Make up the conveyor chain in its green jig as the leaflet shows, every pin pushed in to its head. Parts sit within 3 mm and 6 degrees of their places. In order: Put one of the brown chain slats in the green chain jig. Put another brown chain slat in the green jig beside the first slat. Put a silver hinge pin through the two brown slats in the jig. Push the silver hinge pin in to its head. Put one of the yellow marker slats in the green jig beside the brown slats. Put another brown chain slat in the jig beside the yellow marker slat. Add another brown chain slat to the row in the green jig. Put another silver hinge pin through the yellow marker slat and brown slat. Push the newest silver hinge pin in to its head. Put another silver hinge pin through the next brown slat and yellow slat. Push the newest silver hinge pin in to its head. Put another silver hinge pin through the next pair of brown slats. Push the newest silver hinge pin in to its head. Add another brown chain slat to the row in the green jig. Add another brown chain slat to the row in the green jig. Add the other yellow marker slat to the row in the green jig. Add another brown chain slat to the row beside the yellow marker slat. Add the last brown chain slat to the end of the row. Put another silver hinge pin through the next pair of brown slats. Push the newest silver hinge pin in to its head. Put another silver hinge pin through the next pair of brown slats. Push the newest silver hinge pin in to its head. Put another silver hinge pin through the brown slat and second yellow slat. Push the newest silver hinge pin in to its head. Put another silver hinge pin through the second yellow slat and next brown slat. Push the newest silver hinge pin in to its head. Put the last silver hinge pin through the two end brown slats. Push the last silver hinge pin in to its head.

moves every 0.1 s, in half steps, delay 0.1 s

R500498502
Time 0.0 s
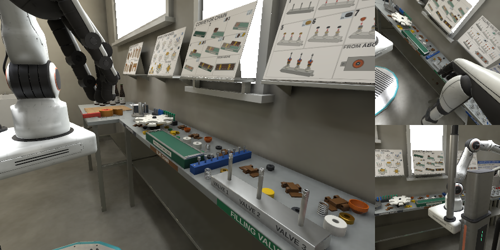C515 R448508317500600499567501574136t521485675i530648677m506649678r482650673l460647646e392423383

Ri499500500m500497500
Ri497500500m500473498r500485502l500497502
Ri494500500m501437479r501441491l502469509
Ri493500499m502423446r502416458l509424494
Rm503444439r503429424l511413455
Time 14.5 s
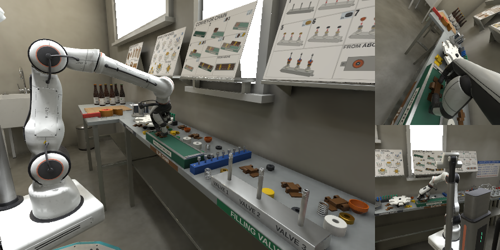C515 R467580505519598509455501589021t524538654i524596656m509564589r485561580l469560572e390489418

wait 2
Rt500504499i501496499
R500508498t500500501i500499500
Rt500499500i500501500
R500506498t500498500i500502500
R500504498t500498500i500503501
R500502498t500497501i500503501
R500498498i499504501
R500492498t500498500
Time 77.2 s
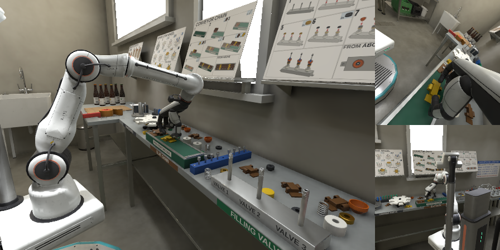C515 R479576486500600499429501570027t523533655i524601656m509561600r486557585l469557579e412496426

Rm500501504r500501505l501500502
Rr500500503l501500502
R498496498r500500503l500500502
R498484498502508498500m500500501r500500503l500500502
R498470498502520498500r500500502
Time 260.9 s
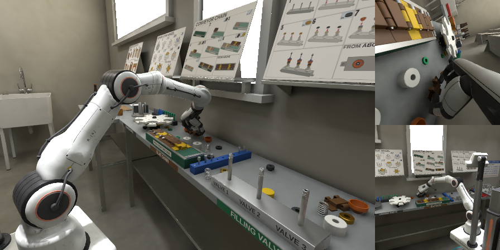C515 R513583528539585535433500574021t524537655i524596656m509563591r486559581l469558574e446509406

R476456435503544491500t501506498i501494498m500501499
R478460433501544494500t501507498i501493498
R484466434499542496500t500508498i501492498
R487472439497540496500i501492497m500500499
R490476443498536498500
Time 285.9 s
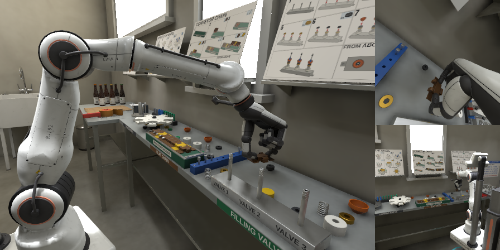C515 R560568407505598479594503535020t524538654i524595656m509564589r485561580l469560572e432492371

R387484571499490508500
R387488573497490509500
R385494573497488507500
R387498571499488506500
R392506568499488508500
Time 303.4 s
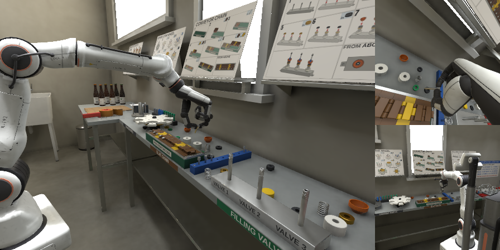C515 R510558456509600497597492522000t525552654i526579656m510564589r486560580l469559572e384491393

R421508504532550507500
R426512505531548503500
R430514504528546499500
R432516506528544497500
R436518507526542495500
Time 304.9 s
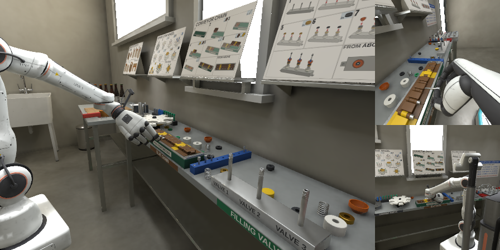C515 R466575469560572534550499413000t524552654i526579656m510564589r486560580l469559572e368489389

R507520507502504500500
R502508502
hold
hold
hold
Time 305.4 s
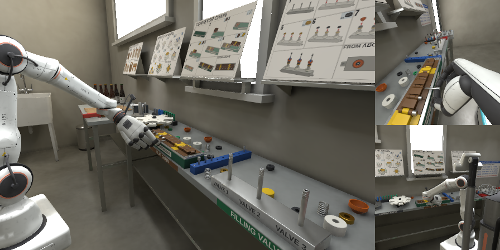C515 R467580471563571532545500411000t524552654i526579656m510564589r486560580l469559572e370490395

hold
hold
R501500496
R503500495
hold
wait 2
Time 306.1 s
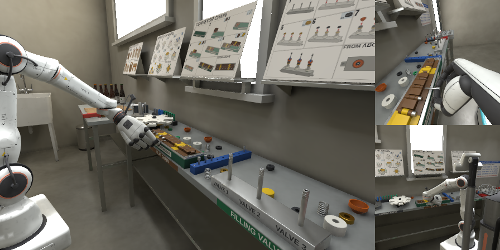C515 R467580471563571532545500411000t524552654i526579656m510564589r486560580l469559572e370490395

R500498500500502500500
R502498502498504500500
R505498503498504500500
R507498503
R506500501
R506500501
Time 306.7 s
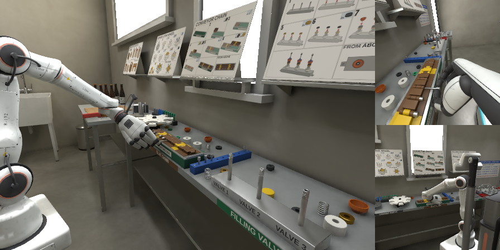C515 R468580471564571530543499410000t524552654i526579656m510564589r486560580l469559572e371490397

R504498501
R504498501
R504498501
R504498501
R504498501500500502500
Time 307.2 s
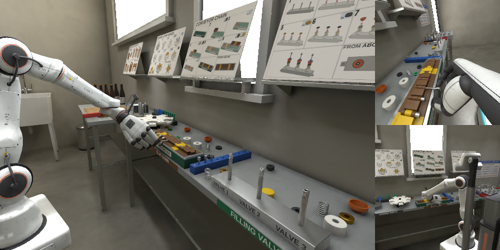C515 R469580472563571530543499410000t524552654i526579656m510564589r486560580l469559572e372490398

R504498501
R504498501
R504498501498500502500
R504498501
R506498501
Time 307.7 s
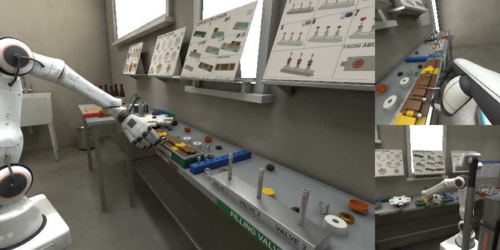C515 R470580473562572530543500410000t524552654i526579656m510564589r486560580l469559572e373491399

R504498501
hold
R500500498
hold
hold
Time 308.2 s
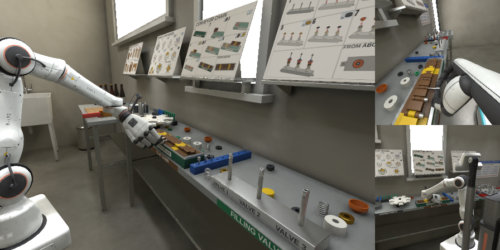C515 R471580473562573529543500410000t524552654i526579656m510564589r486560580l469559572e373491400

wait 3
R500498498
R500496498498502502500
R500496498497502505500
R502498500
R502498502
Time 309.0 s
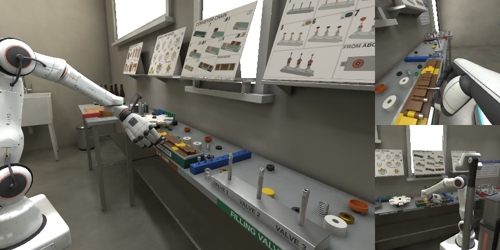C515 R471580473561574528542499409000t524552654i526579656m510564589r486560580l469559572e373491400

hold
hold
hold
hold
hold
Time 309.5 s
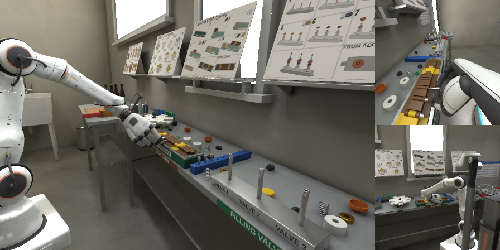C515 R471580473561574528542499409000t524552654i526579656m510564589r486560580l469559572e373491400

hold
hold
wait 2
Ri502492496r499501499
hold
Rt501505498i501494497
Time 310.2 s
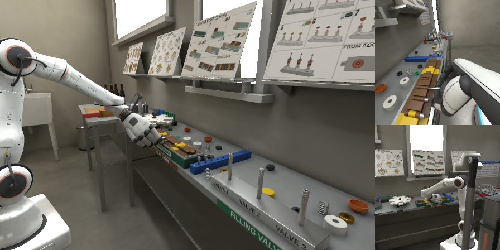C515 R471580473561574528542499409000t524552654i526579656m510564589r486560580l469559572e373491400

R502498498t501502499i500498499r501500500
R502498500t500499500i499501500
Rt500499500i500502500
Rt500498500i500502500
Rt500498500i500502500
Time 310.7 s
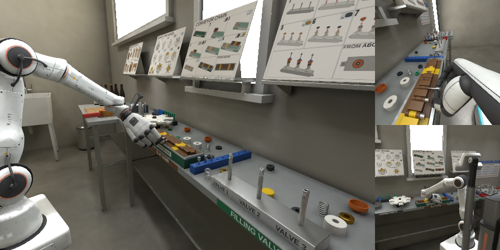C515 R472580474561574528542499409001t524550654i526581657m510564589r487560580l469559572e373491400

R497498496t500494501i499507500m500499503r499499502l500499502
R493498493t500496500m500499508
R486498490m499499508r499498508l501497507
R477498484m499500509r500498506l501498505
R470500479m499500508l501497505
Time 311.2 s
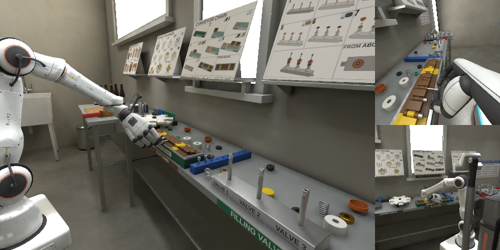C515 R470579473561574528542499409009t524545654i525588657m509563595r486559583l469558575e373491399

R479498485m500500503r500500503l501498504
Rt500500501m500500503r500500503
Rm500500503r500500503
Rm500500503r500500503l500501502
R501500496500498502500m500500502r500500503
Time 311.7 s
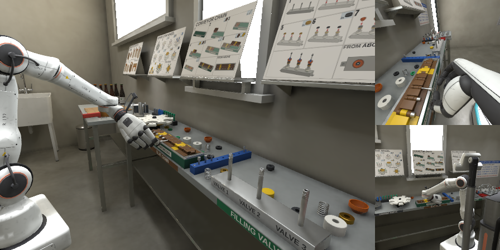C515 R466579470561574528543499409009t524545655i525589657m509562603r486558590l470554582e371490396

R506500489497492509500m500500502r500500503l500501502
R511498482493486518500
R517498483489484520500m500500501
R520498488491486518500
R520500498
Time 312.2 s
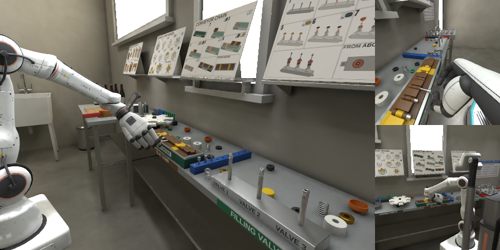C515 R468580467550581529550500413009t524545655i525589657m509562605r486558594l470555584e370489392

R517500505498498502500
R514500508
R514496508
R516494507
R516496507
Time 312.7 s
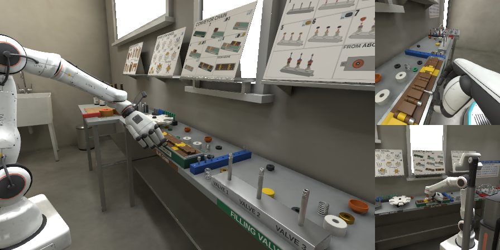C515 R472580468546584529553500415009t524545655i525589657m509562605r486558594l470555584e372490394

R514496508
R514498508
R513498506
R509500503
R504498501
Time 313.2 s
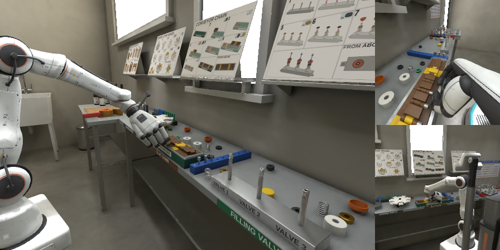C515 R476580471546584528553500415008t523546655i525589657m509562605r486558594l470555584e374490397

hold
Rt503499501
hold
R502498500t504499501
R495494493498498502500
R489486482497494505500t505499501
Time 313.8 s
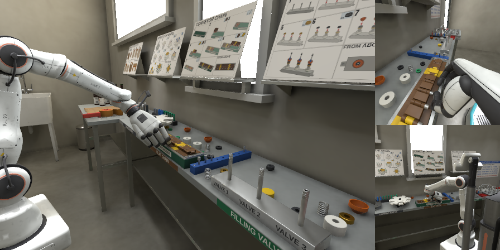C515 R476579471546584529553500415009t523545654i525589657m509562605r486558594l470555584e374490397

R494472467492486510500
R507462458485476517500t499500500
R527460459479466520500
R547464467475460521500
R564470474471456521500
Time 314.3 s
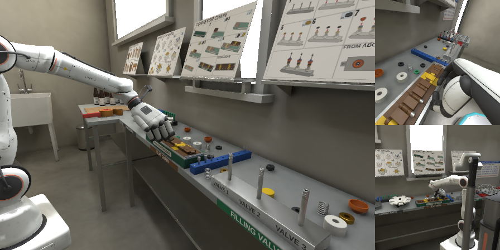C515 R478572462529592525570498429009t525545655i525589657m509562605r486558594l470555584e370489389

R576476480467454518500
R583480485466454514500
R590482490464452513500
R598486493461448509500
R605490496460446503500
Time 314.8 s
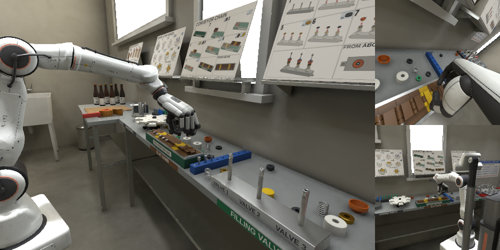C515 R499566456506600500594495468009t525545655i525589657m509562605r486558594l470555584e381491396

R608494499459446499500
R610498503459446495500
R610502503460444491500
R610506503461444487500
R610510503462444482500
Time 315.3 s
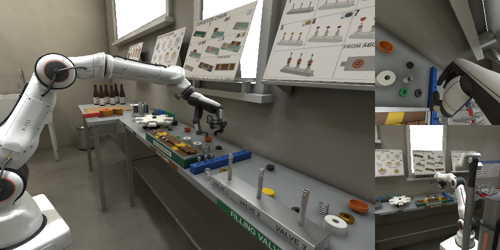C515 R530566454515593466597493522009t525545655i525589657m509562605r486558594l470555584e401500406

R606516503466446480500
R596518503472452479500
R584520503476458480500
R568522504483466483500
R554522505487474486500
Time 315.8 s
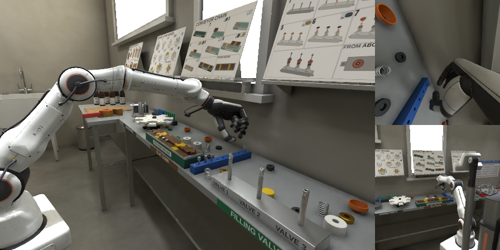C515 R558569454545576454577493563009t525545655i525589657m509562605r486558594l470555584e414509410

R533520504494482489500
R519518503497490492500
R506510501
hold
hold
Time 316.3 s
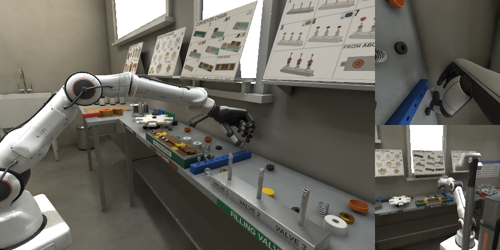C515 R565574454555571455570492571009t525545655i525589657m509562605r486558594l470555584e418512410

hold
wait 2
R496496501
R496496503
hold
hold
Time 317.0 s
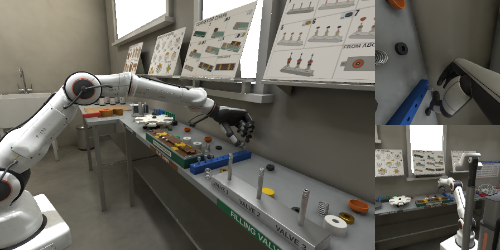C515 R565573455555571455570491571009t525545655i525589657m509562605r486558594l470555584e418512410

R498498498
hold
R497500496
R497504492
R497514492
R499526496
R498526498
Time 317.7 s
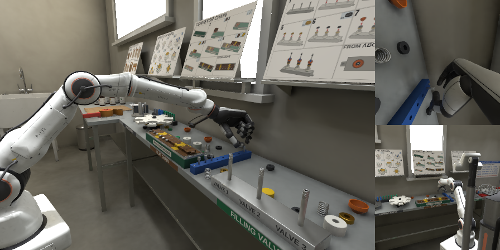C515 R565575454555571455569491571009t525545655i525589657m509562605r486558594l470555584e418512409

R498512498
hold
hold
hold
Rt499505500i500495500
hold
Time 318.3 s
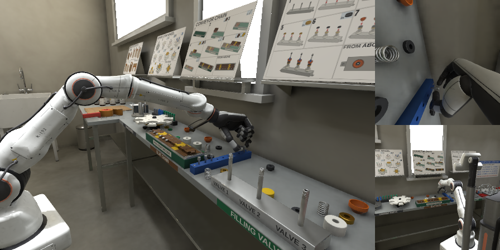C515 R565579454555571455570491571009t525545655i525589657m509562605r486558594l470555584e418512410

Ri501494500
Rt500503499i501494499
Rt500503499i501494499
Ri500495500
Rt500499499i500499499
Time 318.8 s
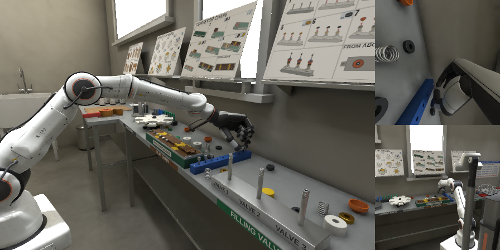C515 R565579454555571455570491571000t524551655i526581657m509562605r486558594l470555584e418512410

Rt501502498i501496497m500500497r500500498l501500498
Rt501506497i501494496m500499495r500500496l501501496
Rt501507497i501494497r500500496
Rt501508497i501493497m500500495r500500496l501501496
Rm500500495r500500496l501501497
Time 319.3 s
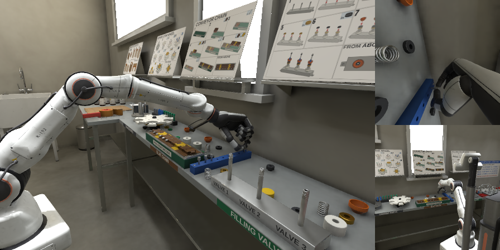C515 R565579454555571455570491571000t525551654i526579656m509561601r486558590l470556581e418512410

Rr500500496l501501497
Rm500500496r500501496l500501497
Rm500500496r500501496l500501497
R498488500
R498468500m500501496r499501496l500501497
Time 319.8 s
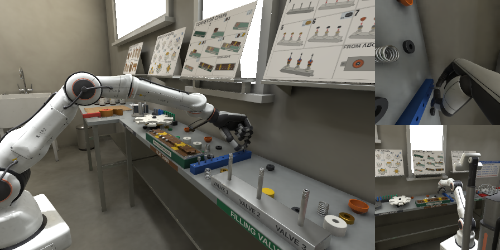C515 R565579454555571455570491571000t525551654i526579656m509561594r486558584l470558575e418512410

R494456499
R487458496502502502500
R471466495509510506500m500502498r500502498l500501499
R448468493514520510500
R425466491521532515500
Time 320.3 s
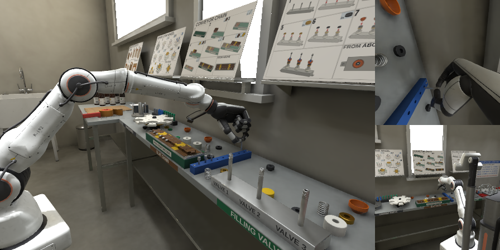C515 R560569453550574456573490567000t525551654i526579656m509564590r486560580l469559573e415509408

R407466490530542519500
R393468491536548522500
R390472489540552519500
R393478491542556517500
R393484493543556515500
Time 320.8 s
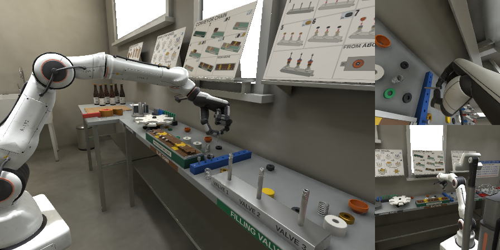C515 R533563451522592469595487529000t525551654i526579656m509564589r486561580l469560572e401500404

R393488493547556512500
R395492490548554508500
R397498492545554502500
R398502496544552498500
R402506499542550495500
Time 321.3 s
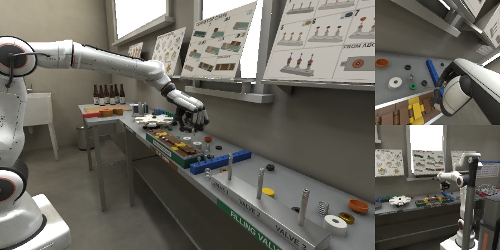C515 R504561452511599506596491475000t525551654i526579656m509564589r486561580l469560572e382491394

R412510497537546491500
R419516500534544488500
R425518503532542486500
R430522508528538485500
R435528512525538483500
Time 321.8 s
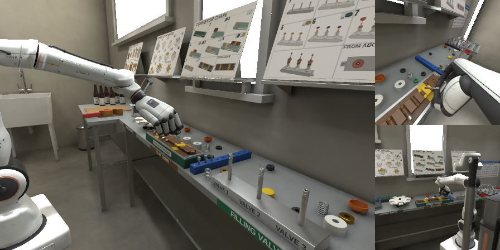C515 R483564454531590531577496436000t525551654i526579656m509564589r486561580l469560572e363488381

R442538516525538481500
R449546521523536480500
R461550523519532480500
R474550525513526483500
R490542522508518488500
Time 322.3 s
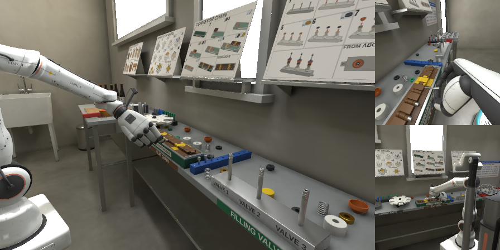C515 R471574459558574534551499414000t525552654i526579656m509564589r486561580l469560572e364488381

R503530516505510493500
R506518509
hold
R500500498500500502500
R500500498
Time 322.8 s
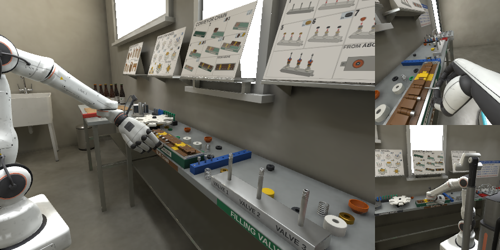C515 R471580462563570532546500411000t525552654i526579656m509564589r486561580l469560572e369489390

hold
R502500500
R504500501502500498500
R507502503
R507502503500500498500
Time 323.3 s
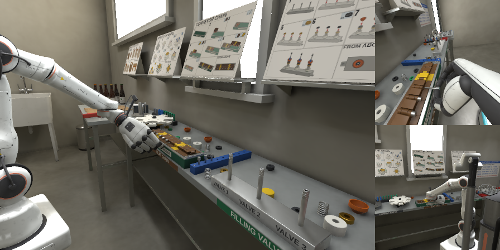C515 R472580463564570533545500411000t525552654i526579656m509564589r486561580l469560572e369489390

R507498503
R506498501
R504498501
R502500502
R502498502
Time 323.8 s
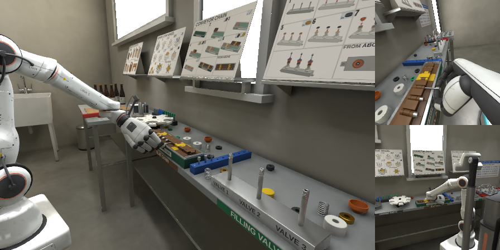C515 R473580463564570532545500411000t525552654i526579656m509564589r486561580l469560572e370489392

R504498501
R505498503
R505498503500500502500
R506498501
R506498501498500502500
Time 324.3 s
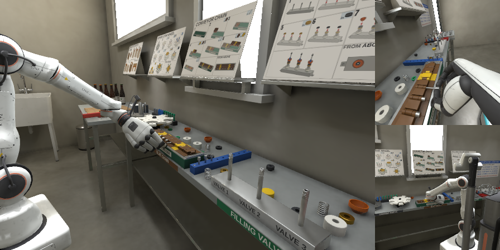C515 R475580464564570532545500411000t525552654i526579656m509564589r486561580l469560572e370489393

R504498501
R504498501
R504498501
Rt500507498
hold
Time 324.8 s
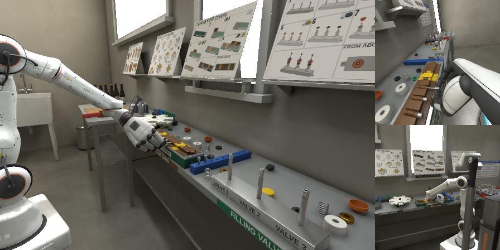C515 R476580465563571532545500411000t525552654i526579656m509564589r486561580l469560572e371490394

R500500498
hold
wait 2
R502500498
hold
hold
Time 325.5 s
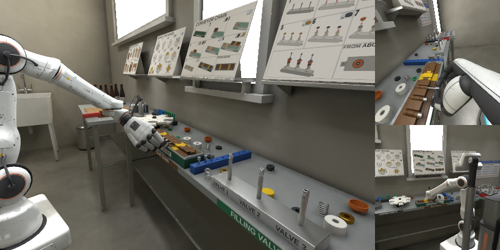C515 R476580465563571532545500411000t524552654i526579656m509564589r486561580l469560572e371490394

hold
hold
Rt500505498
R502500500t500502499i500497499
Rt500499500i500501500
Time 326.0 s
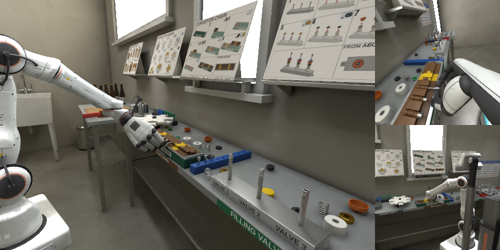C515 R476580465563571532545500411000t524552654i526579656m509564589r486561580l469560572e371490394

Rt500499500
Rt500498500i500502499
R500500498t500497500i500502499
R493500495t500494501i499505500m500500501r500500501l500500501
R486500492t500493501i499506500m500499507r500496504l500500504
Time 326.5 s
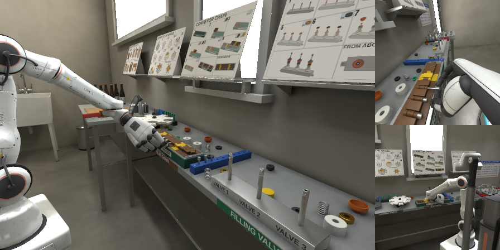C515 R476580465563571532545500411003t524549654i526582656m509564589r486561580l469560572e371490394

R479498485t500496501i499505501m500499508r500497509l501497507
R474496480t501499500m500500508r500499506l501496508
R481498485m500500508r500500504l501497506
Rm500499507r500500503l500500502
R500500500t500501500m500498506l501500503
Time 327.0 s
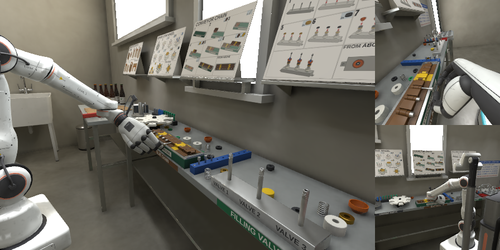C515 R471580462563571532545500411010t525545654i525588657m509563601r486558588l469556581e368489389

Rm499500503r500500503
Rm499500502r500500503
R506498501503496495500r500500503
R513498506505494493500m500500501l500500501
R516498507503496495500
R514500508
